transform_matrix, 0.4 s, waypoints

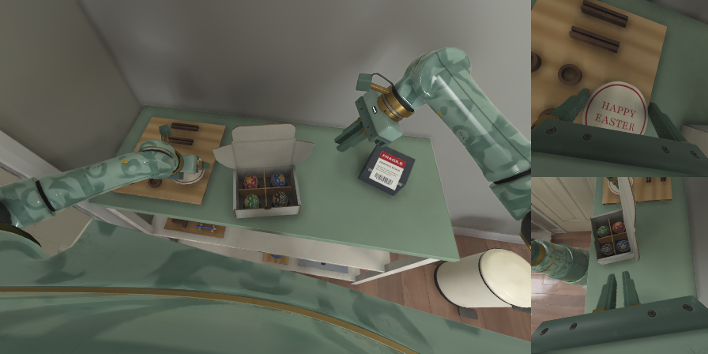R 469 -69 229, -16 50 -85, 95 32 1, 12. L 415 354 46, 49 10 -87, 20 -98 0, 102. Base. Head 15 60. Camera 91 17 665, 48 13 -87, 26 -97 0
right matrix: -0.280 0.946 -0.161 0.469 0.806 0.323 0.497 -0.069 0.522 0.009 -0.853 0.229; gripper: 0.012
left matrix: 0.852 0.195 0.487 0.415 0.168 -0.981 0.099 0.354 0.497 -0.003 -0.868 0.046; gripper: 0.102
base: 0.000 0.000 0.000
head: 0.260 1.048

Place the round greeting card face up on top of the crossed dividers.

left matrix: 0.846 0.226 0.483 0.391 0.195 -0.974 0.114 0.332 0.496 -0.003 -0.868 0.082
